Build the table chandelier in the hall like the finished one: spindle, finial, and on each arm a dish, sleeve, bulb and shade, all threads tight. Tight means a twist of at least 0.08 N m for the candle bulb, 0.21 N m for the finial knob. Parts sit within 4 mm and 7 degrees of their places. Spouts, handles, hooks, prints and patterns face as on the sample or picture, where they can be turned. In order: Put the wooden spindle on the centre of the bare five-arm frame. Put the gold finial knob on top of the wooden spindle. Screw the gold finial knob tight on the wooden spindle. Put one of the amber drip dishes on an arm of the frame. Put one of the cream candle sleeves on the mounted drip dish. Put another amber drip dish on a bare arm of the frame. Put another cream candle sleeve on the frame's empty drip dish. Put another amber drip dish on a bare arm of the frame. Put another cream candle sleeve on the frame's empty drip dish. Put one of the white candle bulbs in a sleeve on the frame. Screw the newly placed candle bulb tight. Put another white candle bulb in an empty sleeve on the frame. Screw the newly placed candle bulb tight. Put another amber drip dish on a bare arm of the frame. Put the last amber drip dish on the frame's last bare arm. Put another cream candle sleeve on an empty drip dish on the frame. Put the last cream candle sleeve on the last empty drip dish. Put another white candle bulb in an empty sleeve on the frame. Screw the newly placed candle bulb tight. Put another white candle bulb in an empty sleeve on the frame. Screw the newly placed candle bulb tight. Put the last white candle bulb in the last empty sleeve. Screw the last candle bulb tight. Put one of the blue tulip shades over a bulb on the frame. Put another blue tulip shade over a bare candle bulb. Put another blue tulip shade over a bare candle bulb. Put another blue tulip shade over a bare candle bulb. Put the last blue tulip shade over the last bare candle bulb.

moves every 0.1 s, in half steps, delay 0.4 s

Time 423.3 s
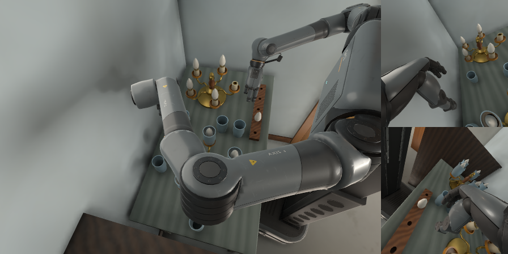C559 R558710418499600501477500403051t516513623i527580625m506581624r487540566e646638450 L456661373500600500520500402076t516500624i528407625m506407625r487460567e499586274

R519524463500442500500
R516528468500452500500
R513526480500468500500
R506520492500484500500
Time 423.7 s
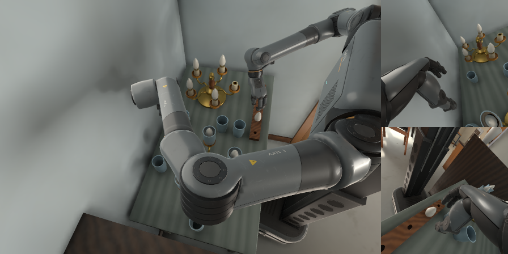C559 R563714409500600500528500404051t516513623i527580625m506581624r487540566e635643450 L456661373500600500520500402076t516500624i528407625m506407625r487460567e499586274

R503512497
R501506498500498500500
hold
R500502500
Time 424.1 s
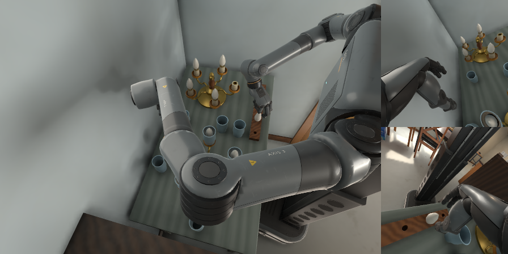C559 R566720404500600500552500414051t516513623i527580625m506581624r487540566e630646449 L456662373500600500520500402076t516500624i528407625m506407625r487460567e499586274

hold
hold
R500520500
R499540502
